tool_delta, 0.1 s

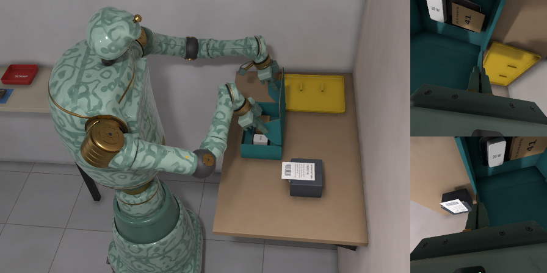R 90 1262 1150, 58 81 -9, 15 0 99, 2. L 149 1247 1356, 37 93 -5, 12 0 99, 2. Base. Camera 1424, -8 74 67, 99 10 0

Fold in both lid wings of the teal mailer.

R511508500506487510498 L513496501497488487498 B500500500
